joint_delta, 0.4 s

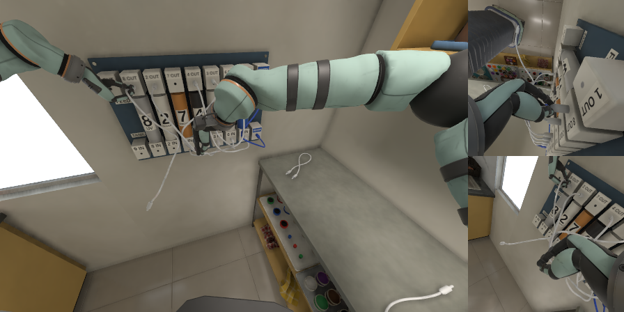R joints 116 36 -88 96 -95 52 -141, 410 119 1247, -15 18 -97, 75 66 0, 0, tips 9 39 102, 17 41 105, 5 37 57. L joints 104 86 -90 74 -62 72 -25, 576 372 1360, 91 -40 -15, 29 34 89, 0, tips 11 -37 103, 18 -50 107, 4 -36 103. Torso joints 363. Base. Head 4 38. Camera 81 5 1505, 77 6 -63, 7 -100 0

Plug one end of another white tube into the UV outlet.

R501501500503498500503500t502499500i500500500m500500500 L507522504537491488522501t511457464i496537475m501514491 B500500500
